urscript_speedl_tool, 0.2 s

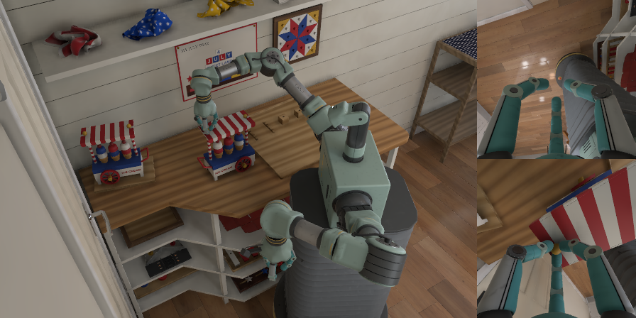R -181 1130 1399, -1 100 0, 85 0 -52, 12, tips 0 -14 145, 12 7 145, -11 7 146. L 60 1117 716, 0 100 0, -70 0 72, 30, tips 0 23 147, 20 -11 146, -20 -12 147. Base. Camera 1395, -3 68 73, 100 4 0

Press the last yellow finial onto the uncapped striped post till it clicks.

speedl(in_tool([-0.002, -0.005, -0.039, 0.00, 0.00, 0.00]), a=5) # right
rq_move(255) # right
set_thumb([0.000, -0.019, 0.014]) # right
set_index([0.026, 0.017, 0.021]) # right
set_middle([-0.023, 0.012, 0.021]) # right
speedl(in_tool([0.001, 0.006, 0.000, 0.00, 0.00, 0.00]), a=5) # left
rq_move(201) # left
set_thumb([0.000, 0.000, 0.000]) # left
set_index([0.000, 0.000, 0.000]) # left
set_middle([0.000, 0.000, 0.000]) # left
set_base([0.000, 0.000, 0.00])
